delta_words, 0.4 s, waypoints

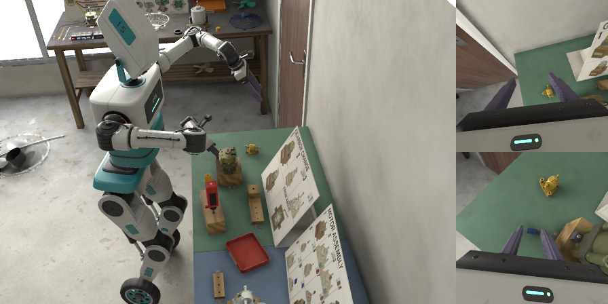R -111 1417 1724, 41 87 28, 56 0 -83, 48. L 90 1177 1858, 53 85 -1, -3 0 -100, 90. Base. Camera 1456, -3 63 77, 100 4 0

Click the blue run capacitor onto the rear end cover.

R right 7 down 14 away 5 tipaway 0 L right 0 tipaway 0 B500500500
